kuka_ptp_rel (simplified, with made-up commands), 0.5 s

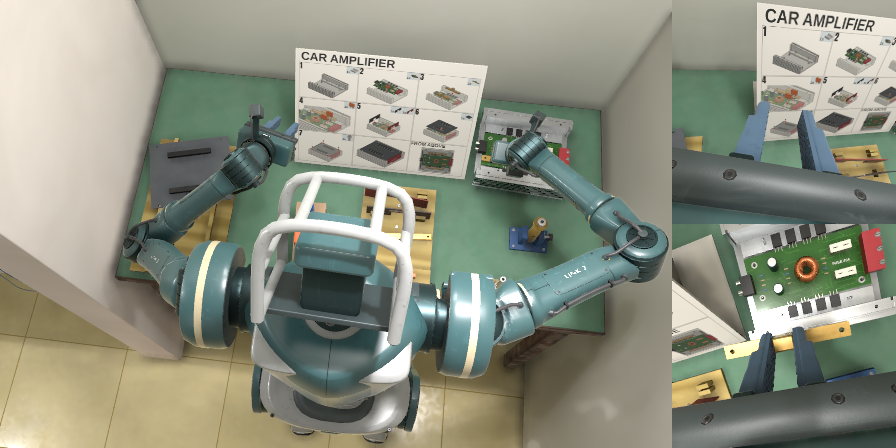R joints 96 64 -116 103 -111 55 54, 510 -343 146, 37 -4 -93, -10 -100 0, 19. L joints 29 39 -26 139 -152 88 36, 462 163 293, 78 -22 -58, -27 -96 1, 30. Torso joints 467. Base. Camera -213 -45 1539, 35 6 -93, 12 -99 -2

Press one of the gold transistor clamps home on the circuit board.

R: PTP_REL {A1 -7.88, A2 -14.63, A3 3.23, A4 -33.32, A5 16.34, A6 -7.31, A7 -23.03}
R: GRIP(0.0)
L: PTP_REL {A1 0.30, A2 -0.04, A3 0.11, A4 0.02, A5 0.27, A6 0.29, A7 0.00}
SET_torso({t1 -1.7})
